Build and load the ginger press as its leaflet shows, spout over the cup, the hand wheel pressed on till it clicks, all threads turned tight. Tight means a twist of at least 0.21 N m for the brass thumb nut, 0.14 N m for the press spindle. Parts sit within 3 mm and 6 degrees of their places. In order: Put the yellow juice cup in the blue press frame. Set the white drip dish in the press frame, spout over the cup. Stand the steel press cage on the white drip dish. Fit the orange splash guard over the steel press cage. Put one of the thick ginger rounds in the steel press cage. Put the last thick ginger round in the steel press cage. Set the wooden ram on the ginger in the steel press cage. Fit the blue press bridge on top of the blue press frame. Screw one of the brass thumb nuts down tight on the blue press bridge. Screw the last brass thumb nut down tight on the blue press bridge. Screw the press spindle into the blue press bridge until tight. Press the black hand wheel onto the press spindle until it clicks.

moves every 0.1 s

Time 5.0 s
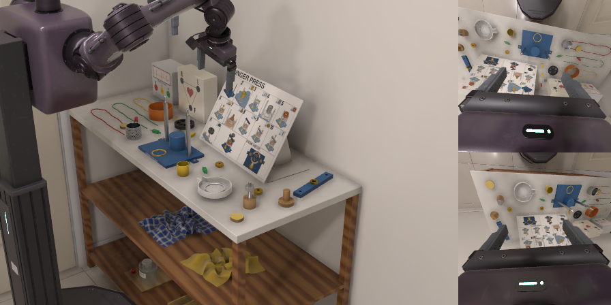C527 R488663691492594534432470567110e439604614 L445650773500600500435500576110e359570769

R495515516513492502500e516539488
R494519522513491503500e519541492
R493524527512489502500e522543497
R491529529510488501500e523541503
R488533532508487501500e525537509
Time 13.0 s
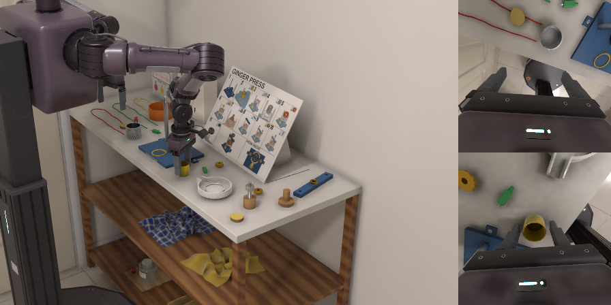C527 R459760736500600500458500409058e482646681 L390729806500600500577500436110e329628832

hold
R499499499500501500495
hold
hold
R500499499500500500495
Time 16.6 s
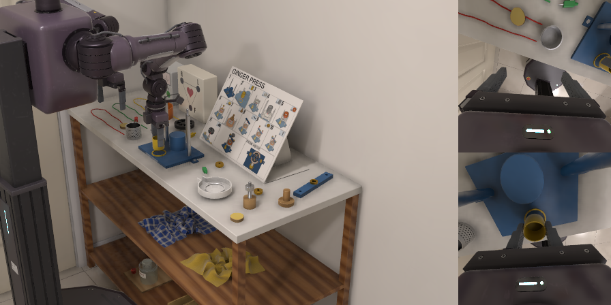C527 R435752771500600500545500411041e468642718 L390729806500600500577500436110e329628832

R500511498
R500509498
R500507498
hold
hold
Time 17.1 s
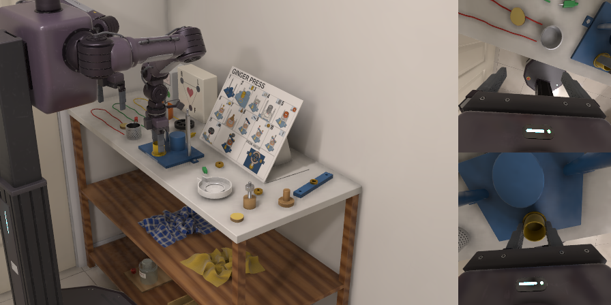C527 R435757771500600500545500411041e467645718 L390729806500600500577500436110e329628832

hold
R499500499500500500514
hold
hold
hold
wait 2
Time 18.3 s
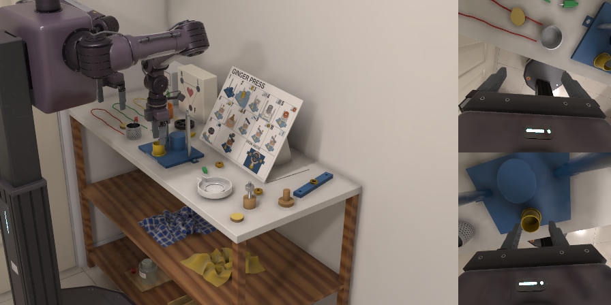C527 R438747768500600500545500411055e471638714 L390729807500600500577500436110e329628832

R527481465500504500500e521483462
R531489459500505500495e520489457
R534497458500505500500e518493454
R535504459500505500495e514498456
R535508460500505500500e511502455
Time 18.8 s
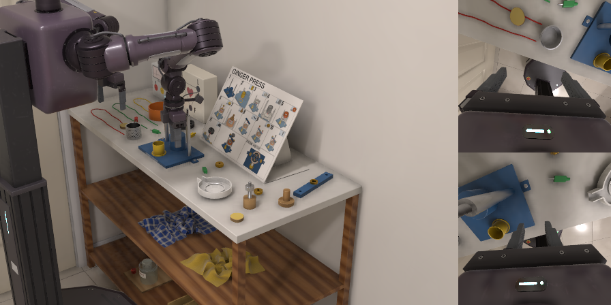C527 R455742747500600500537500407040e481632690 L390729806500600500577500436110e329628832

R535511460500506500495e508512454
R536511461500506500500e505515454
R537510462500506500495e502516454
R538510463500506500500
R536510466500505500495
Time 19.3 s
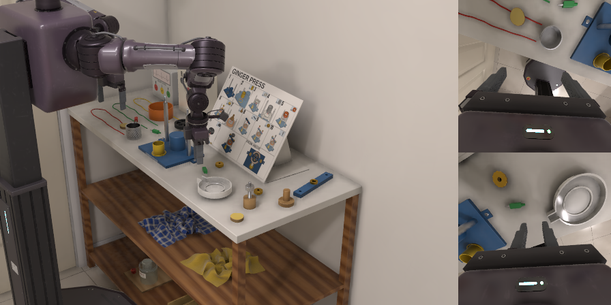C527 R475748726500600501526501403030e483638663 L390729806500600500577500436110e329627832

R529508473500504500500e497507475
R519504482500503500495e497510483 Le500503500
R507501492
R501499499500500499494
hold
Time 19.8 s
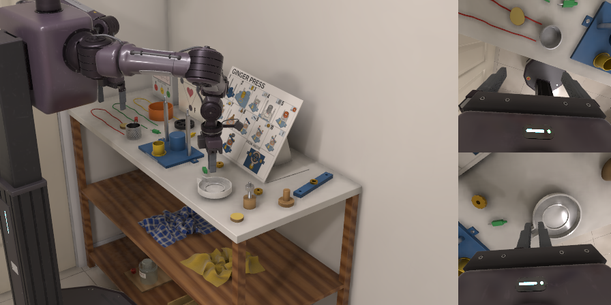C527 R484751717500600501522501402014e481641654 L390729806500600500577500436110e329628832

hold
hold
hold
R498511500
R497521500499500500500
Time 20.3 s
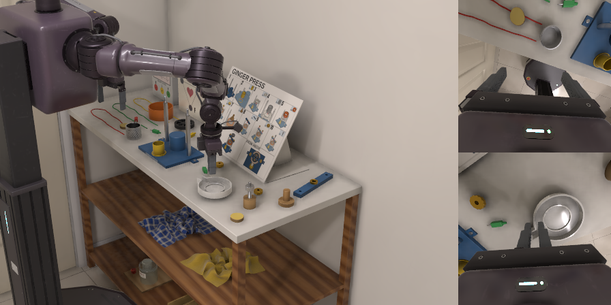C527 R484754718500600500522500402014e481642655 L390729806500600500577500436110e329628832

R498522500
R499517500
R499509499
hold
hold
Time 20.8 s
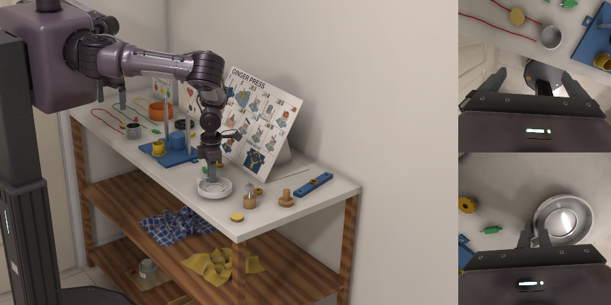C527 R484760718500600499522499402014e482645659 L390729806500600500577500436110e329628832

R499499500500500500487
R499500500
hold
hold
hold
hold
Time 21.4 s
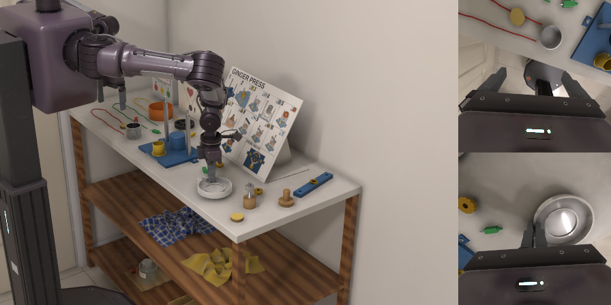C527 R484760718500600499522500402004e482645659 L390729806500600500577500436110e329628832

R499483500
R498465500
R497452503500499500500
R495447506500497500500
R491446512500494500500e500477501
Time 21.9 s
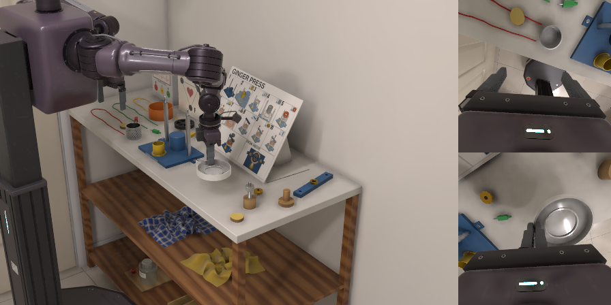C527 R483742719500600500524500403004e481639653 L390729806500600500577500436110e329628832

R487448517499490500500
R483454525499487500500
R478460531500484500500e501474532
R474466536500480500500e499466540
R472470538500478500500e496468544
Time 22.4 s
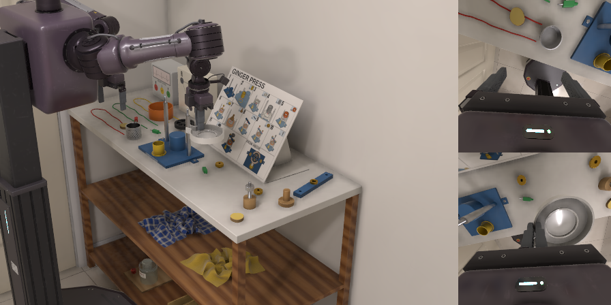C527 R475720732500600500545500411004e481624665 L391730806500600500577500436110e329628832

R470474539500476500500e494475545
R469478539500474500500e492482545
R468480540500472500500e490486546
R466483541500471500500e486487547
R466487541500470500500e483489547
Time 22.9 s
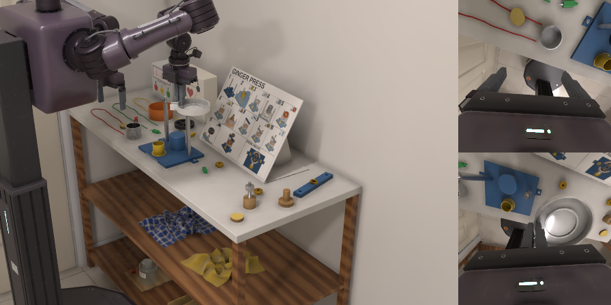C527 R456707757500600499586500448004e476613690 L390729806500600500577500436110e329628832

R466490541500469500500e480491546
R468498540501470500500e478495544
R472508536501472500500
R480524527500479500500
R489539517500486500500
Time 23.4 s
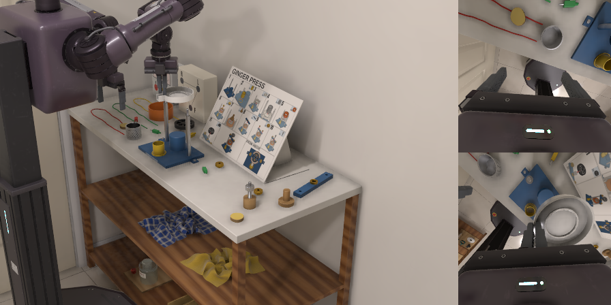C527 R440710778500600499600500499004e465613713 L390729807500600500577500436110e329628832

R495549509501492500500
R498552504501496500500
R499546500501498500500
R499538499
R500527498
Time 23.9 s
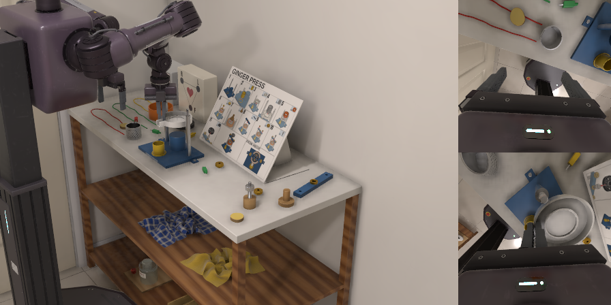C527 R438735781499600499600501508004e463628722 L390729806500600500577500436110e329628832

R500517498
R500508498
hold
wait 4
R500498498
hold
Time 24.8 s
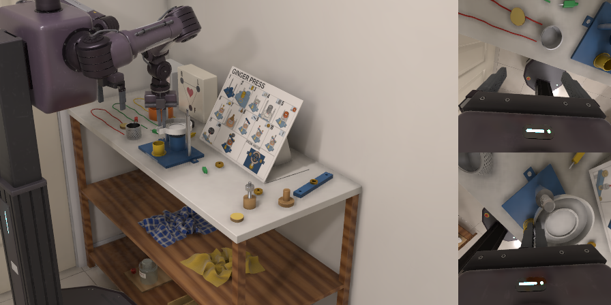C527 R438740781500600500600500508004e463631723 L390729806500600500577500436110e329628832

hold
hold
R500504498500499499500
R501509497
R500509497
R500507498
